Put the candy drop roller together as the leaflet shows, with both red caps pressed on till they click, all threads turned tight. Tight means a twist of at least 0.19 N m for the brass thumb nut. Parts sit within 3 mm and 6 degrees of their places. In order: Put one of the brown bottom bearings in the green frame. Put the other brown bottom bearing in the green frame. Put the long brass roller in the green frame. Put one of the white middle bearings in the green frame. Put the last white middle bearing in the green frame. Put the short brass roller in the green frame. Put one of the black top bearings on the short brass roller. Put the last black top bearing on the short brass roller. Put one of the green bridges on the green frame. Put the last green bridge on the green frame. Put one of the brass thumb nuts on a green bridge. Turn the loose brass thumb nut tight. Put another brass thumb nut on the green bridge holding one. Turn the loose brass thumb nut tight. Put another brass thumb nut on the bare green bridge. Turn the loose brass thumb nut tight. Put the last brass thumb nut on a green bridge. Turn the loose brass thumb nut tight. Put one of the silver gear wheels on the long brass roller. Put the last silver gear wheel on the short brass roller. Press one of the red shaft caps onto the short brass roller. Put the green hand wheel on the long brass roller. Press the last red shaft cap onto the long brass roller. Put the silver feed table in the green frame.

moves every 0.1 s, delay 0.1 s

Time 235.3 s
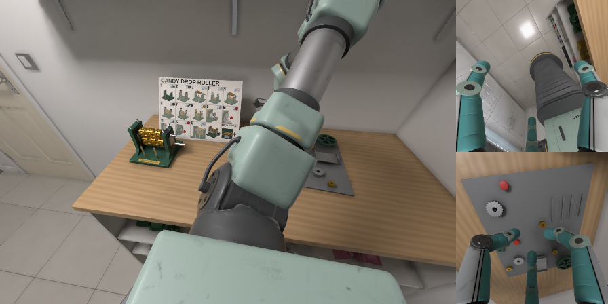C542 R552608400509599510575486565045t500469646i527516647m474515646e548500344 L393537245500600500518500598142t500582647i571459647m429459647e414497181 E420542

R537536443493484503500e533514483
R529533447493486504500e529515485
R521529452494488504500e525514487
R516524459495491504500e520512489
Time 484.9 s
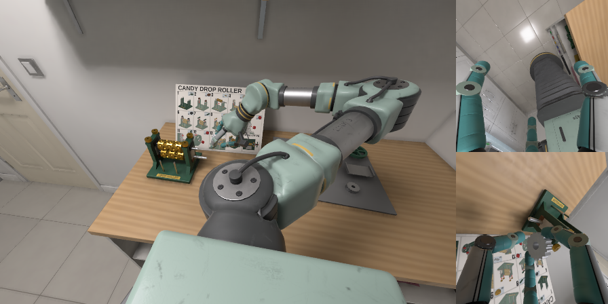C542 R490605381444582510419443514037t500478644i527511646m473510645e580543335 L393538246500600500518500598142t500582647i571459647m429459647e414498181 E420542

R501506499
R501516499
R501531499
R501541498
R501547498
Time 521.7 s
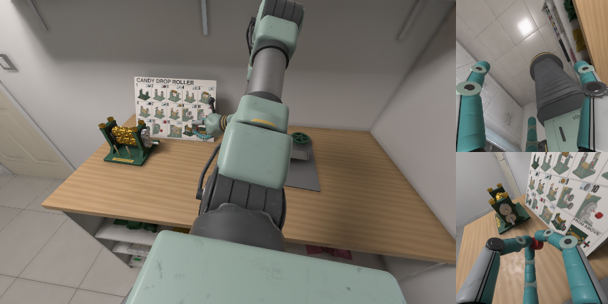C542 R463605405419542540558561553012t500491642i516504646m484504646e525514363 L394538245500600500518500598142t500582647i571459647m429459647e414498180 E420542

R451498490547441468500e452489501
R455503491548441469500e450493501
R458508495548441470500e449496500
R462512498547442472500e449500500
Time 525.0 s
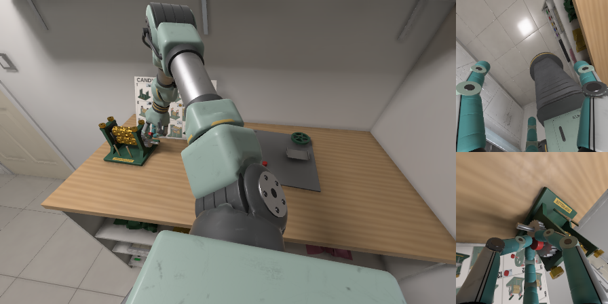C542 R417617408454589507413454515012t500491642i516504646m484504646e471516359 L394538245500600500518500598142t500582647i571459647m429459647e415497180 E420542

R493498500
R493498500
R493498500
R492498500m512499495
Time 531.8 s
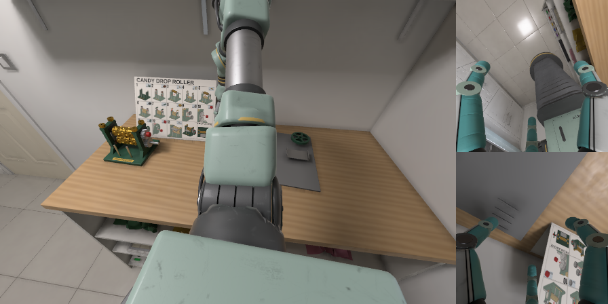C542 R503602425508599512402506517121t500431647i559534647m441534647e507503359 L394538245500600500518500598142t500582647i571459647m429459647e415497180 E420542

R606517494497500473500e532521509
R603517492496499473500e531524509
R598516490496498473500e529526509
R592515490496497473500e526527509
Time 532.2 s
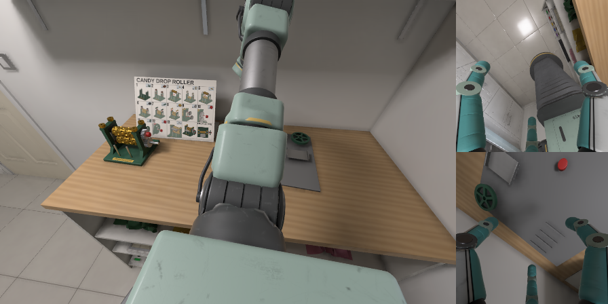C542 R542609423539592508409537516121t500431647i559534647m441534647e522511362 L394538245500600500518500598142t500582647i571459647m429459647e414497180 E420542

R585514491496495473500e523529509
R577513493496494473500e521530508
R570511495497492474500e519530508
R561510497497491476500e516529507
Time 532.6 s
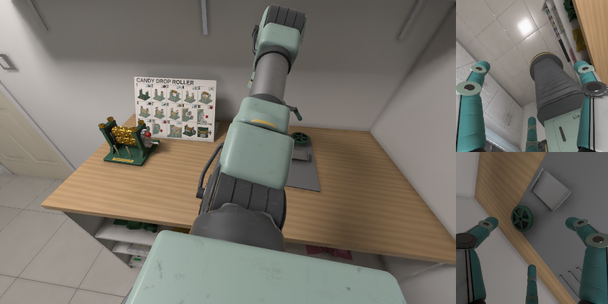C542 R566613421560579507420560510121t500431647i559534647m441534647e528517364 L393538245500600500518500598142t500582647i571459647m429459647e414497180 E420542

R553509500498490477500e513529507
R544508503498489479500e511528506
R536507506499488480500e509528506
R528506508499487482500e507525505
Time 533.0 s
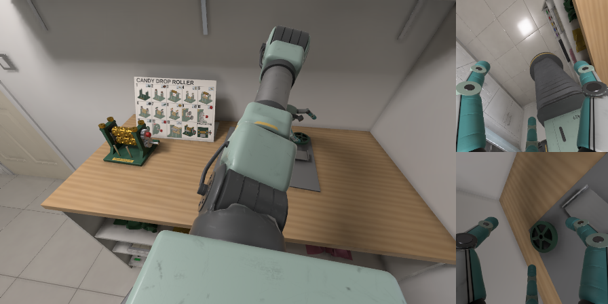C542 R583616422577562513437578500122t500431647i559534647m441534647e533526366 L393538245500600500518500598142t500582647i571459647m429459647e414498180 E420542

R522505509499487484500e504523505
R516504510499488486500e503521504
R512503510500488488500e503519504
R508503510500489489500e500516503
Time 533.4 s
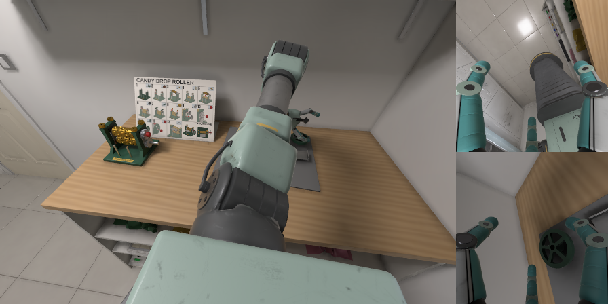C542 R590617425584548523452588491122t500431647i559534647m441534647e535533367 L393538245500600500518500598142t500582647i571459647m429459647e414497180 E420542

R505502509500490491500e500514503
R503503508500492493500e500514503
R501502506501494495500
R501500504501495496500
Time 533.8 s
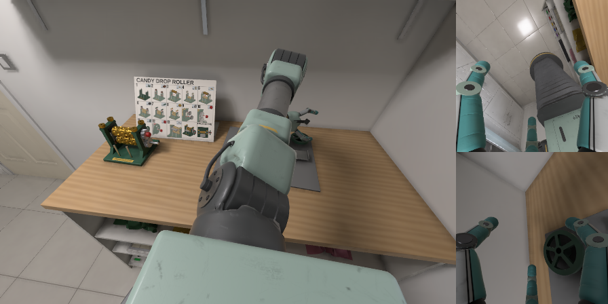C542 R592618429586540533463592486121t500431647i559534647m441534647e536537368 L393538245500600500518500598142t500582647i571459647m429459647e414497180 E420542

hold
R500499500
hold
hold
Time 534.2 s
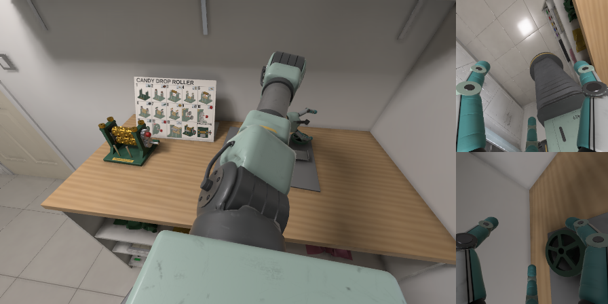C542 R592619430586537536466593486122t500431647i559534647m441534647e536539368 L393538245500600500518500598142t500582647i571459647m429459647e414498180 E420542

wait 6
R501507498
R501514497
R500521496
R501521497
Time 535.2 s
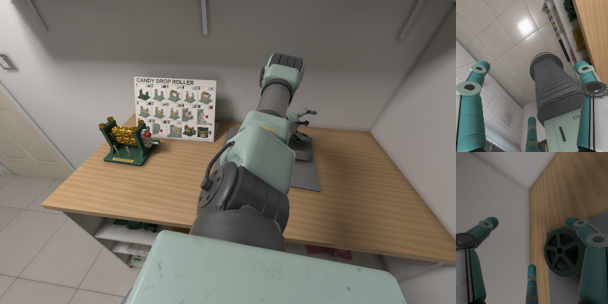C542 R591622430586537536466593485121t500431647i559534647m441534647e534542369 L393538245500600500518500598142t500582647i571459647m429459647e414498180 E420542

R500521498
R500518498t500506500i496498500m504498500
R500513498t500513500i489494500m511494500
R501508498
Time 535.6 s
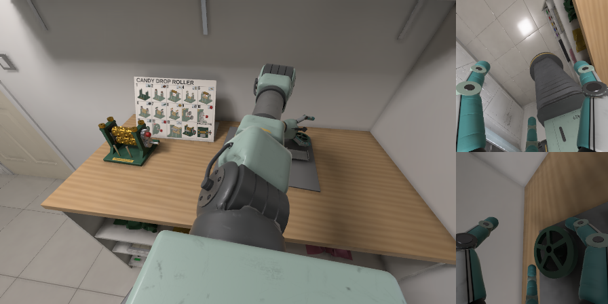C542 R591628429586537536466593486120t500432647i559534647m441534647e532547371 L393538245500600500518500598142t500582647i571459647m429459647e414498180 E420542

Ri490494500m511494500
R501501499t500504500i499500500m501500500
Rt500503499i501501500m500501500
Rt500505499
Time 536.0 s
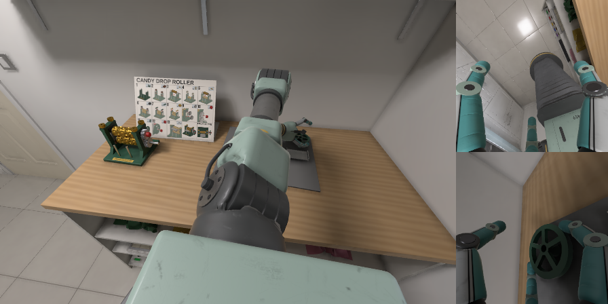C542 R591630429586537536466593486099t500444647i550528646m449528646e530549371 L393538245500600500518500598142t500582647i571459647m429459647e414498180 E420542

Rt500496500i496499500m504499500
Rt500498500i491496500m509496500
Rt500503501i486493500m514493500
Rt500507500i485492500m515492500
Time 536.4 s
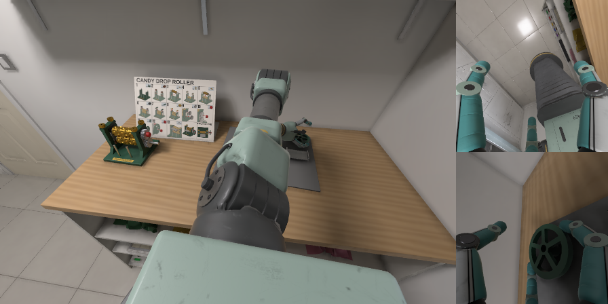C542 R591631429586537536466593486099t500444647i551528646m450528646e530549371 L393538245500600500518500598142t500582647i571459647m429459647e414498180 E420542

Rt500506500
hold
Ri485495499
hold
hold
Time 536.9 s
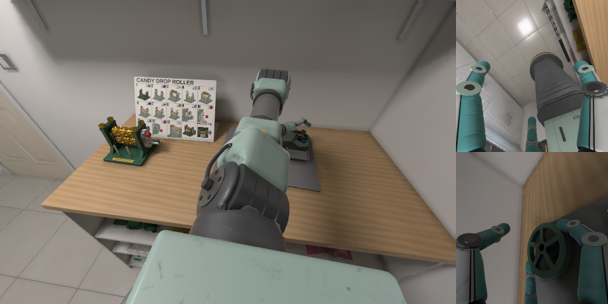C542 R591631429586537536466593486090t500451647i550524647m450524647e530549371 L393538245500600500518500598142t500582647i571459647m429459647e414498180 E420542

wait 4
R501496498t500498500i489498500m511498500
R501495498t500499500i486497499m514496499
Rt500501500i486496499
Rt500501500
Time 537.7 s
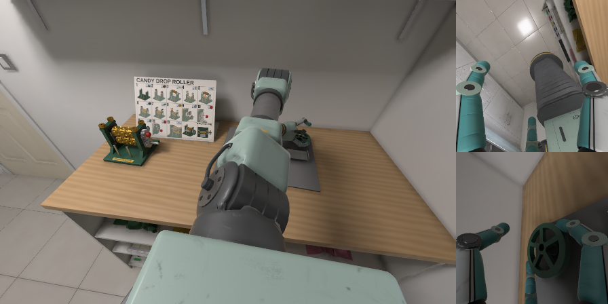C542 R591630429586537536465593486091t500450647i549524646m450524647e531549371 L393538245500600500518500598142t500582647i571459647m429459647e414498180 E420542

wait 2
R501494499
R501490499
R501487499
R501486498
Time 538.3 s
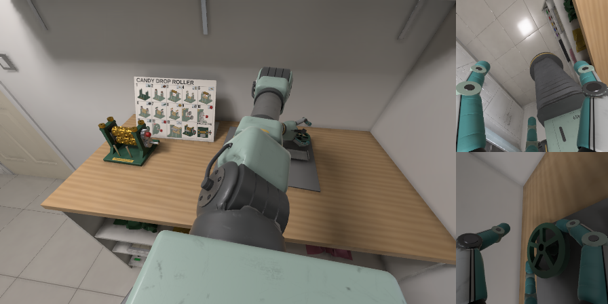C542 R591629429586537536466593486090t500451647i549524646m450524647e531547371 L393538245500600500518500598142t500582647i571459647m429459647e414498180 E420542

R501485498
R501483498
R501477499
R500470499
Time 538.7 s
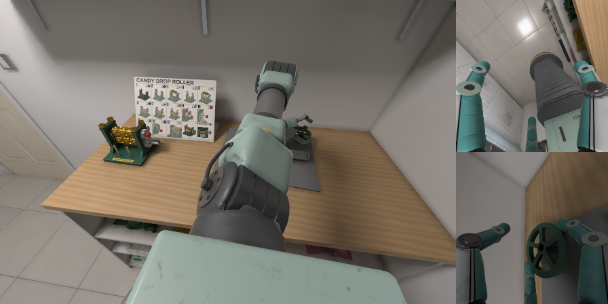C542 R591625429586537536465593486090t500451647i549524646m450524647e533543370 L393538245500600500518500598142t500582647i571459647m429459647e414498180 E420542

R500467499
R500469498
R501478499
hold
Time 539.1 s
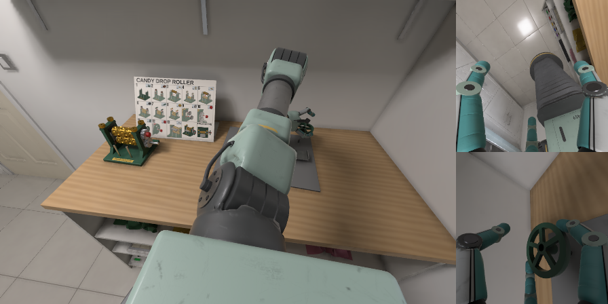C542 R591616429586537536465593486090t500451647i549523646m450524647e536536367 L393538245500600500518500598142t500582647i571459647m429459647e414498180 E420542

hold
hold
hold
hold
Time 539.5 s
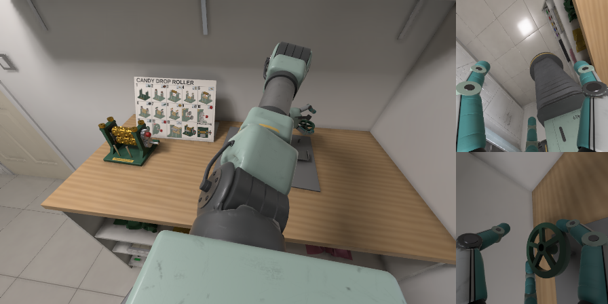C542 R591613430586537536466593486090t500451647i549523646m450524647e537534367 L393538245500600500518500598142t500582647i571459647m429459647e414498180 E420542

hold
R500498497500501501500
R495500494501503505500
R486502488503506512500e503489496
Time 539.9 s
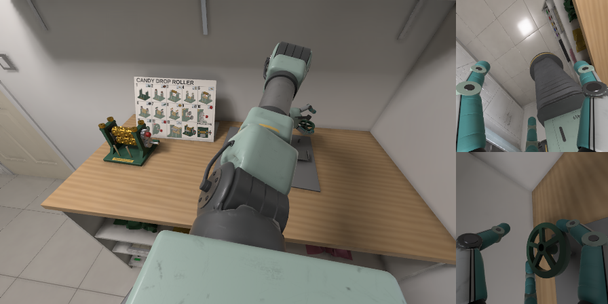C542 R591613429586538535465593486090t500451647i549523646m450524647e537534367 L393538245500600500518500598142t500582647i571459647m429459647e414498180 E420542

R472503481505510520500e508480491
R455501474507513529500e512469485
R437495470508515536500e519461477
R422486467509515541500e523456471
